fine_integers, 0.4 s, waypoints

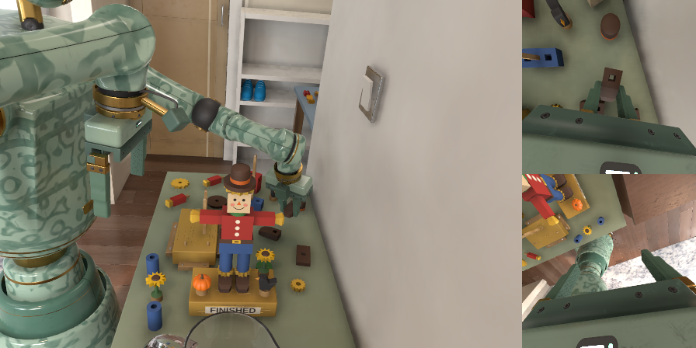R 362 -243 324, -9 0 -100, 0 -100 0, 110. L 622 158 63, 13 25 -96, 91 -41 1, 27. Base. Camera 604 -717 635, -7 88 -48, 99 12 8
36158,-24268,32422,-31357,-18,1398,11000,62202,15761,6276,-25014,-16192,-3658,2735,0,0,0

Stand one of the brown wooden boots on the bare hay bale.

36143,-24253,32434,-31367,-19,1387,11000,51146,13296,11275,-28729,-9854,-4087,2071,-3,-4,-1
